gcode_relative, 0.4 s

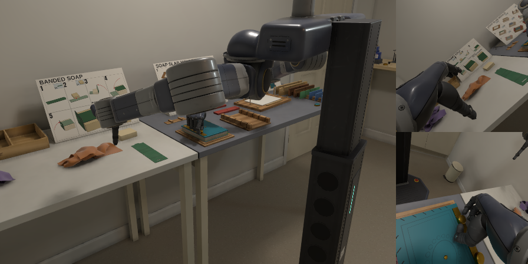R 490 -107 36, -2 5 -100, -42 91 6, 15, tips 17 26 106, 17 68 108, 7 44 74, -10 40 66, -21 39 59. L 472 363 223, 47 -28 -84, -72 43 -55, 96, tips 15 12 123, 21 -106 124, 4 -106 125, -13 -107 122, -28 -104 102. Base. Camera -331 941 583, 58 -73 -38, -79 -62 -2

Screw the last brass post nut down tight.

T1 G91 G1 X0.0 Y0.0 Z0.0 A0.0 B0.0 C0.0 S8.3
T1 M100 (thumb) 1.2 3.3 -1.2
T1 M100 (index) 0.8 -8.2 -1.6
T2 G91 G1 X0.0 Y-0.3 Z0.1
